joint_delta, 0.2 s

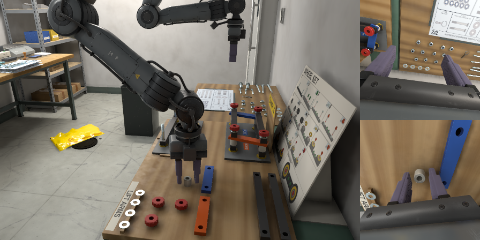R joints -30 11 9 89 -26 -57 95, 193 -345 822, 0 0 -100, 96 27 0, 37. L joints -24 0 2 125 2 -101 -5, 292 262 1049, 0 0 -100, 0 100 0, 94. Torso joints 697. Base. Camera 298 -998 1267, -17 91 -38, 98 19 -1

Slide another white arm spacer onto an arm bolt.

R504502494486509510495500 B500500500
